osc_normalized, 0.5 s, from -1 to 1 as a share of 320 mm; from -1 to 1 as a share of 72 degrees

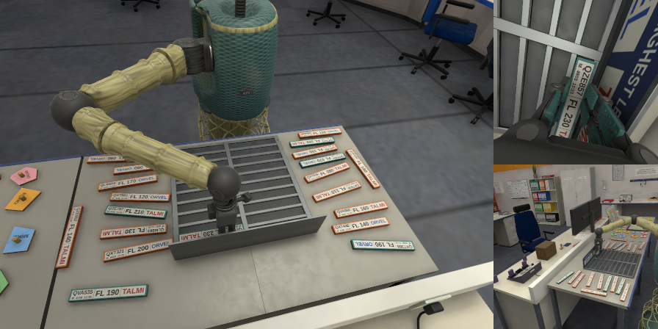R 769 -208 60, 5 -1 -100, 100 -3 5, 29. Base. Camera 1127 -272 817, -61 20 -77, 25 97 5

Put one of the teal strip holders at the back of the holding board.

[0.011, 0.003, -0.070, 0.001, 0.000, 0.007, 0.65, 0.000, 0.000, 0.000]
